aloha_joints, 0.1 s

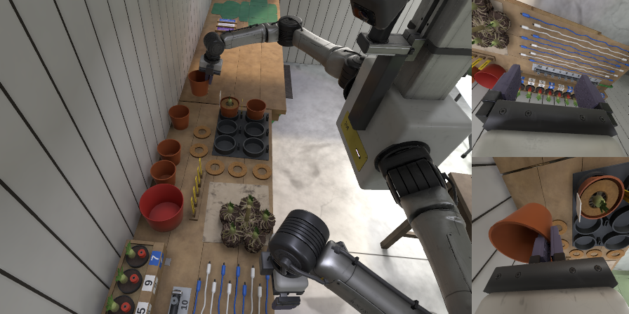R joints 86 65 -92 84 85 -78 -64, 567 -484 213, 14 -2 -99, -99 9 -14, 6. L joints 141 79 -125 118 105 -99 37, 386 428 376, 0 0 -100, 0 100 0, 94. Torso joints 510. Base. Camera 512 605 956, -6 -65 -76, -100 2 6
[2.460, 1.386, -2.187, 2.065, 1.825, -1.731, 0.652, 1.00, 1.504, 1.132, -1.600, 1.473, 1.488, -1.353, -1.126, 0.07, 0.510, 0.000, 0.000, 0.000]

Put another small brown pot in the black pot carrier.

[2.460, 1.386, -2.187, 2.065, 1.825, -1.732, 0.652, 1.00, 1.541, 1.227, -1.600, 1.705, 1.479, -1.402, -0.991, 0.06, 0.510, 0.000, 0.000, 0.000]
